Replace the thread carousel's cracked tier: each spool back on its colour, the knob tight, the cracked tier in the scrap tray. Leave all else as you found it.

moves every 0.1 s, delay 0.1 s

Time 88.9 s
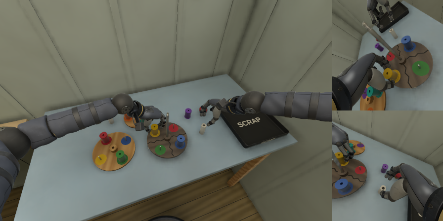C548 R542624355471595491471500596042t515518625i523575626m507576626r490541565l479539560e618544289 L484635350500600500413500450044t515482624i524424625m506424625r491460566l479461559e396580295 E500548

Lt500495500i500505500m500505500
hold
Lt500495500i500505500m500505500
Lt500496500i499505500m500505500
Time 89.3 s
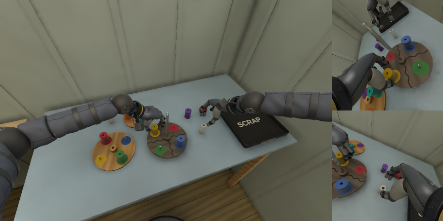C548 R542624355471595491471500596042t515518625i523575626m507576626r490541565l479539560e618544289 L484635350500600500413500450033t515477624i524430625m506429625r491460566l479461559e396580295 E500548

Lt500496500i500505500m500505500
Lt500496500i500505500m500505500
Lt500501500i500505500m501500500
Lt500493498i499502499m500503498
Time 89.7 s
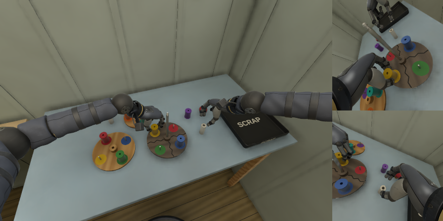C548 R542624355471595491471500596042t515518625i523575626m507576626r490541565l479539560e618544289 L484635350500600500413500450029t515477625i524434626m506432626r491460566l479461559e396580295 E500548

Lt501484496i499505498m500506497r499500497l500500498
Lt502479495i499506498m499508497l501500497
R496500499500501500500 L500497500t501482495i499508498r500500497
R487500496 L500489500t501482495i499509498m500509497r500500497l501499498
